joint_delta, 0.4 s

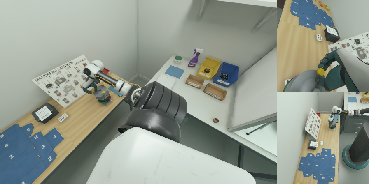R joints 22 31 92 54 -85 -39, 505 -341 972, -1 -1 -100, 72 69 -2, 20, tips 16 28 124, 24 63 125, 7 65 125, -10 43 56, -22 41 51. Torso joints 460. Base. Head -69 54. Camera 18 -74 1553, 22 -55 -81, -93 -37 0

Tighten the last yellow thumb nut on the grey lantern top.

R680451248551258028499t500500500i500499500m500501500r500500500l501500500 B500500500 E500500
